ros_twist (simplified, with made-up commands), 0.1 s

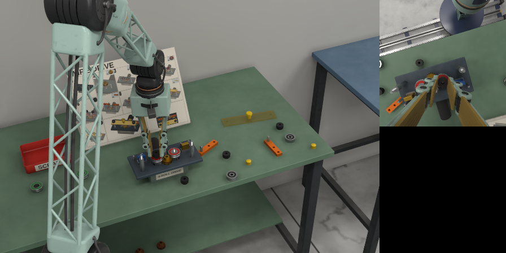R 471 -353 121, 0 0 -100, 41 91 0, 26. Base. Camera -893 1 1298, 75 -26 -61, -36 -93 -4

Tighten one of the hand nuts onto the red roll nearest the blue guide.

twist: {linear: {x: 0.000, y: 0.000, z: 0.000}, angular: {x: 0.01, y: 0.00, z: -0.04}}
gripper: {position: 0.000}
cmd_vel: {linear: {x: 0.000, y: 0.000}, angular: {z: 0.00}}
